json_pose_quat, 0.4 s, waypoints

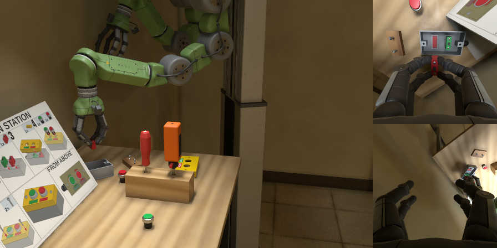R 427 2 354, 42 21 -88, -49 87 -3, 84, tips 18 -50 147, 18 50 147, -18 50 147, -18 -50 147. L 505 308 113, 0 -1 -100, 93 37 0, 8, tips 18 11 146, 18 -13 146, -18 -12 146, -18 12 146. Base. Camera 452 1602 579, -19 -93 -31, -98 20 0
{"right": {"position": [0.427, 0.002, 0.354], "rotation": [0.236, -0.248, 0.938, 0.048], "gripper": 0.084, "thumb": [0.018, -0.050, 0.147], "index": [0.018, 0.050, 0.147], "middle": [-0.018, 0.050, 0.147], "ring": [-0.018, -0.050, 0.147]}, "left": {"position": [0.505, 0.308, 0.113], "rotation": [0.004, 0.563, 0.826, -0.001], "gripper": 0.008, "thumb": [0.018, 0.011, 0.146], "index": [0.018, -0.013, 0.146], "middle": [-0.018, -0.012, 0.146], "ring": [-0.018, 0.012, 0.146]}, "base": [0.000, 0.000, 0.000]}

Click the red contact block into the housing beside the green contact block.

{"right": {"position": [0.427, 0.003, 0.354], "rotation": [0.235, -0.245, 0.939, 0.050], "thumb": [0.018, -0.049, 0.147]}, "left": {"position": [0.490, 0.341, 0.072], "rotation": [0.036, 0.570, 0.821, -0.024], "gripper": 0.000, "thumb": [0.018, -0.007, 0.136], "index": [0.018, 0.014, 0.132], "middle": [-0.018, 0.016, 0.131], "ring": [-0.018, -0.016, 0.130]}}
